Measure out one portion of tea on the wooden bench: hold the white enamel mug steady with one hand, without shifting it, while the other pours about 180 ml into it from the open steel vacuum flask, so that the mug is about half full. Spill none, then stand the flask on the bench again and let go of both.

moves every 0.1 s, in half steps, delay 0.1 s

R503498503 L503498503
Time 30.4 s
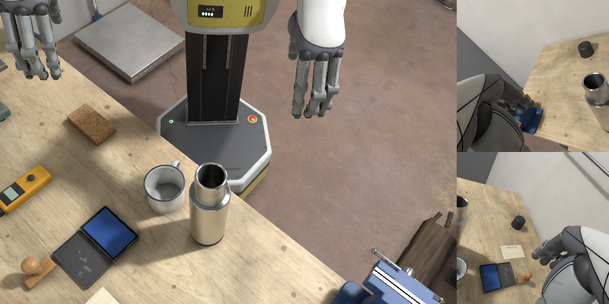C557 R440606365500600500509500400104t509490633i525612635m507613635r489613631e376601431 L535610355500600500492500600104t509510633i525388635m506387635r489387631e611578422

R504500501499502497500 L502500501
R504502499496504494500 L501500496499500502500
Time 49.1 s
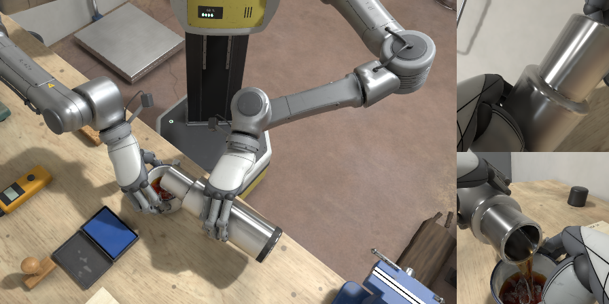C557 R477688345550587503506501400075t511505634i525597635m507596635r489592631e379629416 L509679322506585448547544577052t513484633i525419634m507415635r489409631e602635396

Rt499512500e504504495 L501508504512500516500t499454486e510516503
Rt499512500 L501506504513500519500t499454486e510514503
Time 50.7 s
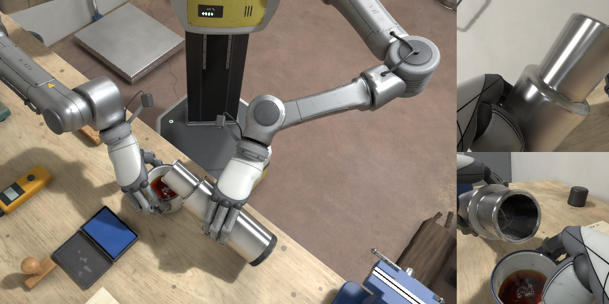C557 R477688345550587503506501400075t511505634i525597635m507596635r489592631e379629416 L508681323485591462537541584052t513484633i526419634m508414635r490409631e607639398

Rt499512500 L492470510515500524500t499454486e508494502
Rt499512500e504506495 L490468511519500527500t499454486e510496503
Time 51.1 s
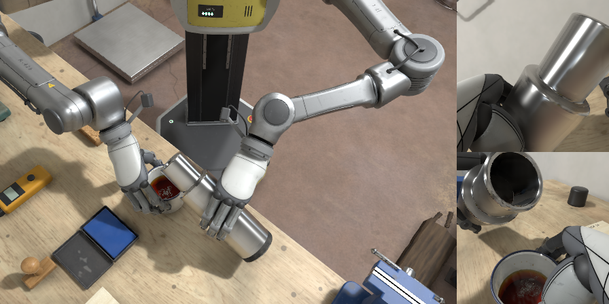C557 R477688345550587503506501400075t511505634i525597635m507596635r489592631e379629416 L505676325468591473529536589052t513484633i526419634m508414635r490408631e610639400

Rt499512500 L482472517522500530500t499454486e504506501
Rt499512500e504500495 L484472516520500530500t499454486e506508502
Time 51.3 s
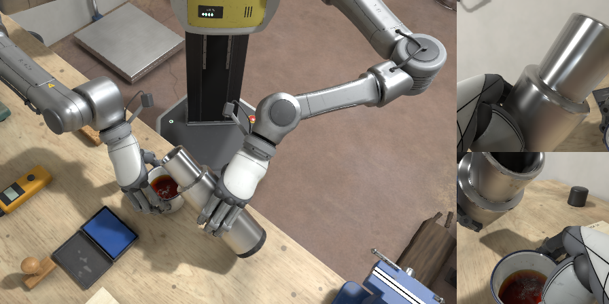C557 R477688345550587503506501400075t511505634i525597635m507596635r489592631e379629416 L503674327461589479526533591052t513484633i526419634m508414635r490408631e610639400

Rt499512500 L490460511520500530500t499454486e506500502
Rt499512500e504500495 L496444505520502530500t499454486e509486505
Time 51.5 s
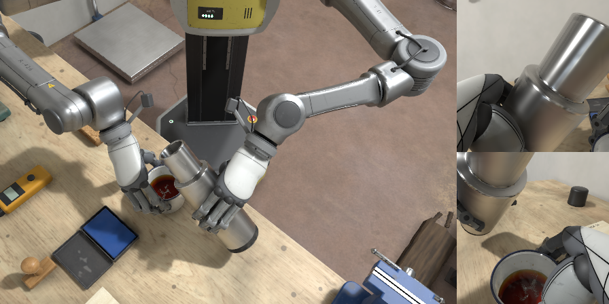C557 R477688345550587503506501400075t511505634i525597635m507596635r489592631e379630416 L500672328451586486523528593052t513484633i526419634m508414635r490408631e611640400

Rt499512500i499492501 L501448503520502530500t499454486e511480506
Rt499512500 L503450499520504530500t499454486e510480503
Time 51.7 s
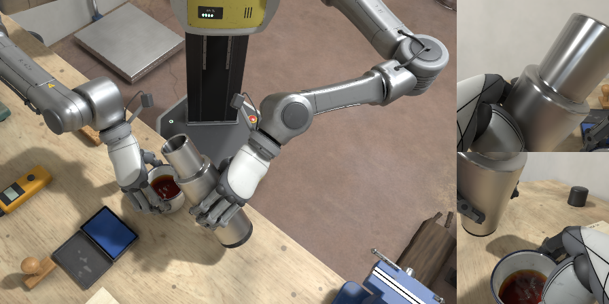C557 R477688345550587503506501400075t511505634i525597635m507596635r489592631e379629416 L499667329442581493521524595052t513484633i526419634m508414635r490408631e612640401

Rt499512500 L503464499520504530500t499454486e508488502
Rt499516500i499490500m500495500 L502470501520504530500t499454486
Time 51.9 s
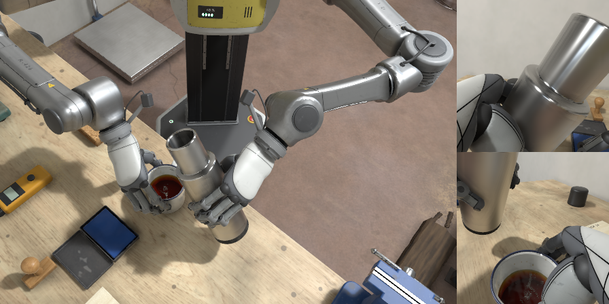C557 R477688345550587503506500400075t511505634i525597636m507596635r489592631e379629416 L499661329431572501519517597052t513484633i526419634m507414635r490408631e614637402

Rt500518499i499489500m500494500 L502476501520504528500t499454486
Rt500518499 L504482499520506528500t499454486
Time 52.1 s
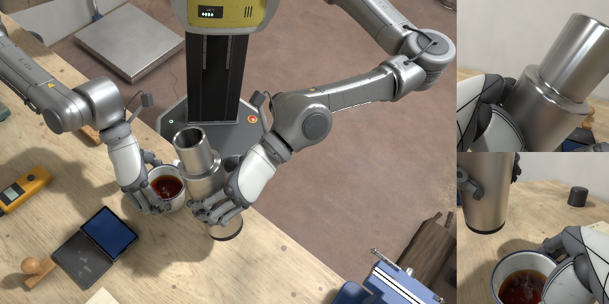C557 R477688345550587503506500400075t511506634i525597636m507596635r489592631e379629416 L498658329423564507519512597052t513484633i526419634m507414635r490408631e615637402

Rt500518499 L503488499520508528500t499454486
Rt499516499 L504500499521508526500t499454486
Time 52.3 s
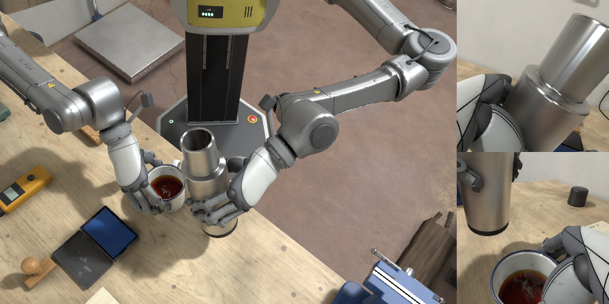C557 R477688345550587503506500400074t511506634i525597636m507596635r489592631e379629416 L498657328419557512520508598052t513484633i526419634m507414635r490408631e615637402

Rt499515499i499490500 L503528499517508518500t499454486
Rt499514499i499491500m500495499 L503560499509508511500t499454486
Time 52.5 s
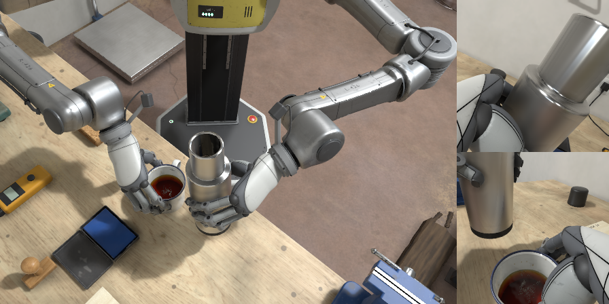C557 R477688345550587503506500400074t511506634i525597636m507596635r489592631e379629416 L498656328414548519523503597052t513484633i526419634m507414635r490408631e615636402

Rt499513500i499492500m500496500 L501570503t499454486
Rt499512500i499493500m500497500 L503556503t499454486e490538497
